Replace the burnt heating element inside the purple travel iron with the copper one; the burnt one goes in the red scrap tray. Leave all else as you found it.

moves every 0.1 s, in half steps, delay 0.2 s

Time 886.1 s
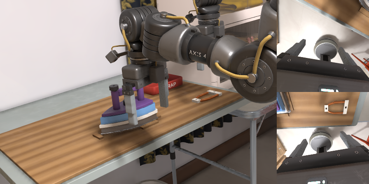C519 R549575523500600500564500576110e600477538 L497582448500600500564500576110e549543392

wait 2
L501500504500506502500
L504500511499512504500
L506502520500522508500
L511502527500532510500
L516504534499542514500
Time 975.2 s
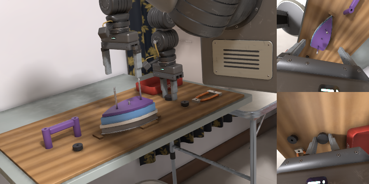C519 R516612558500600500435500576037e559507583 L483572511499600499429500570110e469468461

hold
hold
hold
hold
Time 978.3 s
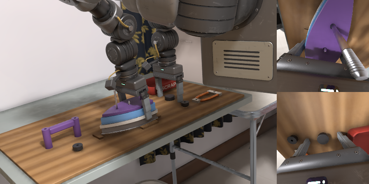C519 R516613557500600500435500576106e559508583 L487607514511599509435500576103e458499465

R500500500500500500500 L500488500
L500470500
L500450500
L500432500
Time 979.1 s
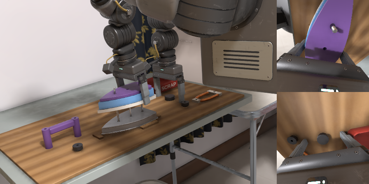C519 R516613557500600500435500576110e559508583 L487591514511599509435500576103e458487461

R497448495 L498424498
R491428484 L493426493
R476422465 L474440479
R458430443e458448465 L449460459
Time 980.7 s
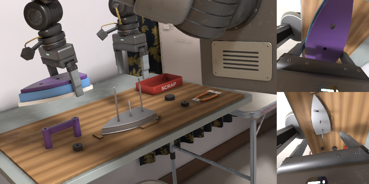C519 R486574514501600500435500576110e531483550 L442572477511599509435500576103e439477414

hold
hold
L500498500
hold
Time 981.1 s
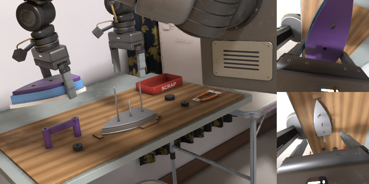C519 R484573513500600500435500576110e530482548 L440572476511599509435500576103e438477413

hold
R502498500
hold
hold
R502500498
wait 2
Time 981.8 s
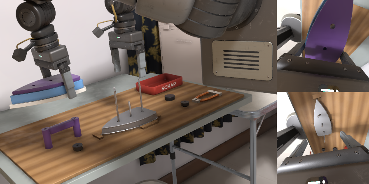C519 R485573513500600500435500576110e530482549 L440572476511599509435500576103e438477413

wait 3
R507518505508500489500
R512536511518502481500e466504444
R511560508516502483500e463520448
R503572505508500491500
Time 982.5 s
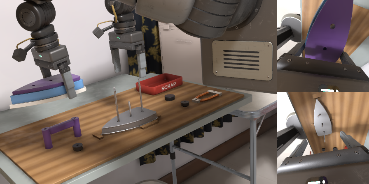C519 R486575513504600503435500576110e527483544 L440572476511599509435500576103e438477413

R504584503
R504584503
R502582500
R500580500
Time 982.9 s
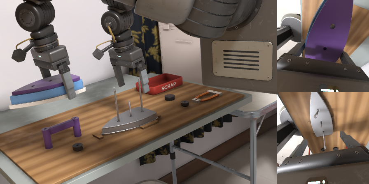C519 R487589514511599509435500576110e522493541 L440572476511599509435500576103e438477413

R498572498
R500560500
R500544500e493528493
R502530502 L502498500
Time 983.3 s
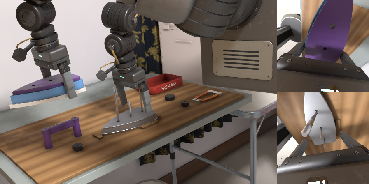C519 R486605514511599509435500576110e520504540 L440572476511599509435500576103e438477413

hold
R502504498
hold
hold
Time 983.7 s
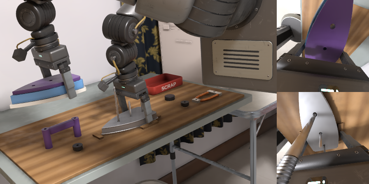C519 R487610514510599509435500576110e519506540 L440572476511599509435500576103e438477413

R500500500500500500460
R500500500500500500460
R500500500500500500460
R502500500500500500460
R502496500500500500490
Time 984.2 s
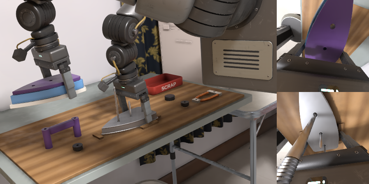C519 R487610514510599509435500576097e519506539 L440572476511599509435500576103e438477413

R500478500500500500490
R500456500500500500490
R500434500
R500422500
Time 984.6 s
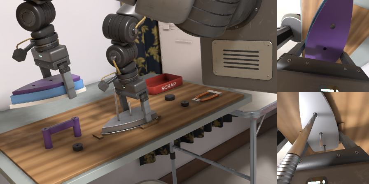C519 R487608514510599509435500576097e520503540 L440572476511599509435500576103e438477413

R500418500
R500418500e513436496
R502420498
R500418500
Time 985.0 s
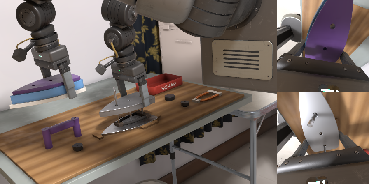C519 R487593514510599509435500576097e522492541 L440572476511599509435500576103e438477413

R502418500
R498422510
R493442537
R487464569500502500500
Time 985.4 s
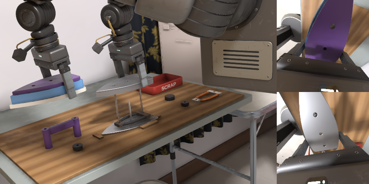C519 R487577514510599509435500576097e526481541 L440572476511599509435500576103e438477413

R481488598
R479506610
R478524614
R479538608502502500500e500530520
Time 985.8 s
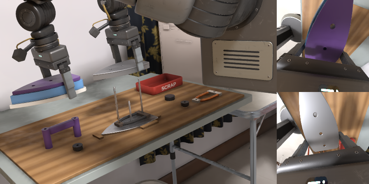C519 R484571528511599508436501576097e530479546 L440572476511599509435500576103e438477413

R482564592e493546517
R486586571e485564513
R490606551
R493614537e485596513
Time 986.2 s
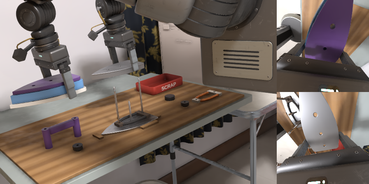C519 R480580548511599508436501577097e528488550 L440572476511599509435500576103e438477413

R495612524
R497606514
R497580506e493574497
R500554500
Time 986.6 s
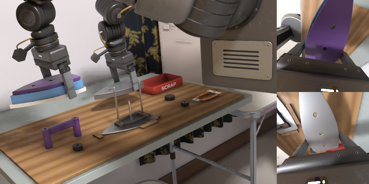C519 R478602555511599509436501577097e525506551 L440572476511599509435500576103e438477413

R500526498
hold
hold
hold
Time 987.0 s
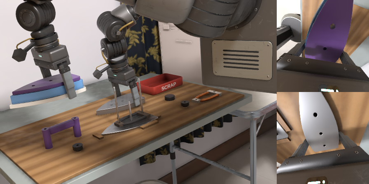C519 R478612556511599509436500577097e525513551 L440572476511599509435500576103e438477413

R500500500500500500513
hold
hold
hold
hold
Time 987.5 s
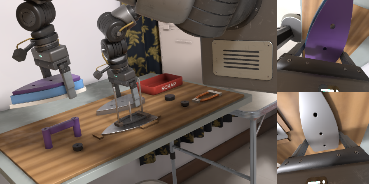C519 R478612556511599509436500577110e525513551 L440572476511599509435500576103e438477413

hold
R500488498
R500468498
R502440492497500504500
R502418478492500509500
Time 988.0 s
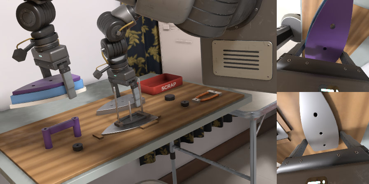C519 R478609556511599509436500577110e525511551 L440572476511599509435500576103e438477413

R505402464489500512500
R506398448487500514500
R508400436489500512500
R512406429493500507500e523434507
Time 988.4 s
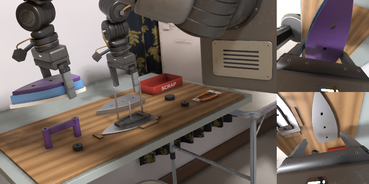C519 R478592549503600503436500577110e532499559 L440572476511599509435500576103e438477413

R512418417497498504500e509428483
R515434403e496434467
R519458394e487454461
R521480392
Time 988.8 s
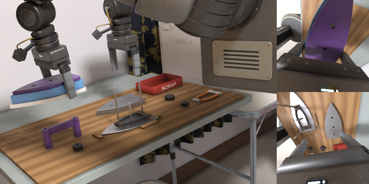C519 R481575534499600501436499576110e534485557 L440572476511599509435500576103e438477413

R518494406
R512498427
R509500455498498500500
R504500478
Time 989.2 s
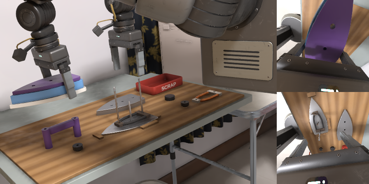C519 R484573515499600501436499576110e531483550 L440572476511599509435500576103e438477413

hold
hold
hold
hold
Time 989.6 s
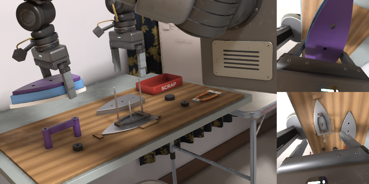C519 R485573513500600500435500576110e530483549 L440572476511599509435500576103e438477413

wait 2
R500518500500500500460
R500540500500500500460
R500564500500500498460
R500574500500500500462
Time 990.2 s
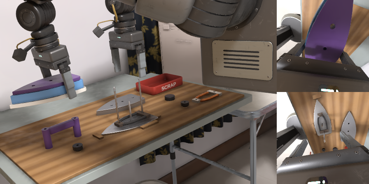C519 R485575513500600500435500576110e529485550 L440572476511599509435500576103e438477413

R500582500e484552499
R500582500
R502582500
R502580500
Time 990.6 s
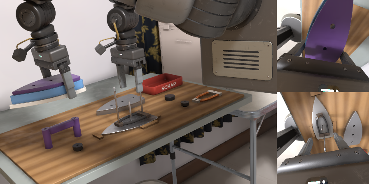C519 R485590513500600500435500576068e526496549 L440572476511599509435500576103e438477413

R500574500
R500562500
R500542500
R502528500
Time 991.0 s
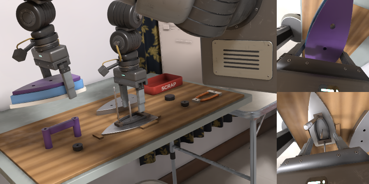C519 R485605513500600500435500576068e524507549 L440572476511599509435500576103e438477413

R500512500
R500504500
hold
hold
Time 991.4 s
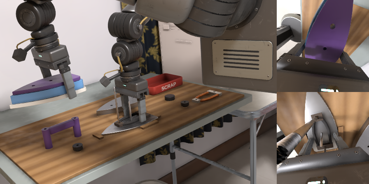C519 R485610513500600500435500576068e524510549 L440572476511599509435500576103e438477413

R502498500500500500460
R502498500500500500460
R500500500500500500460
R500500500500500500460
R500500500500500500460
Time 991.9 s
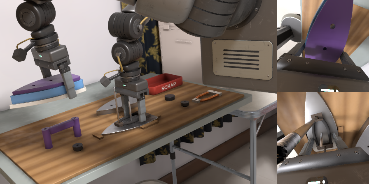C519 R485610513500600500435500576054e524510549 L440572476511599509435500576103e438477413

R500500500500500500490
R500490500500500500490
R500470500500500500490
R500448500e506456503
R500432500
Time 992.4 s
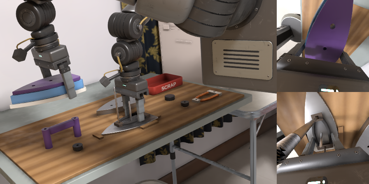C519 R485609513500600500435500576053e524508549 L440572476511599509435500576103e438477413

R502426500
R502422500
R502422500
R500420500
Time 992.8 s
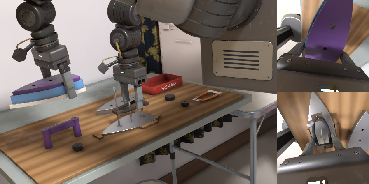C519 R485596513500600500435500576053e526498550 L440572476511599509435500576103e438477413

R500422500
R500422500e514440492
R505430515
R515446540
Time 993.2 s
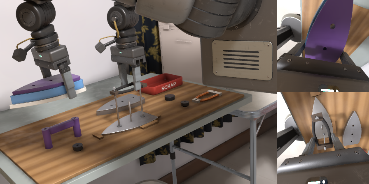C519 R485580513500600500435500576053e529487550 L440572476511599509435500576103e438477413

R525470570
R530492596
R534508608
R536516609
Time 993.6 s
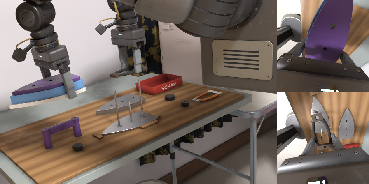C519 R488571522500600500435500576053e537481558 L440572476511599509435500576103e438477413

R536522609e554510557
R536526607e551512551
R536532607e552516549
R535534605
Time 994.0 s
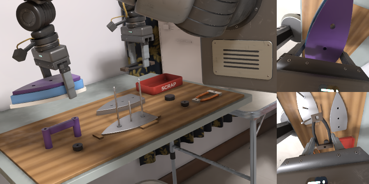C519 R494575544500600499435500576053e548484570 L440572476511599509435500576103e438477413

R535536605
R534536607
R533534604
R535534605
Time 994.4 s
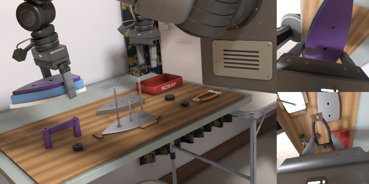C519 R501582564500600499435501576053e557489579 L440572476511599509435500576103e438477413

R533534600e532520523
R532534598e527522519
R526528585502500500500e525530519
R522522565e519530516
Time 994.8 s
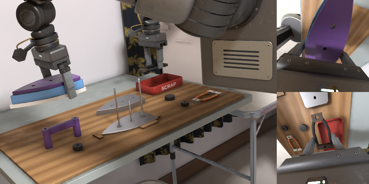C519 R507589585500600499435501576053e564493584 L440572476511599509435500576103e438477413

R515512540e509518508
R507504518e504506503
hold
hold
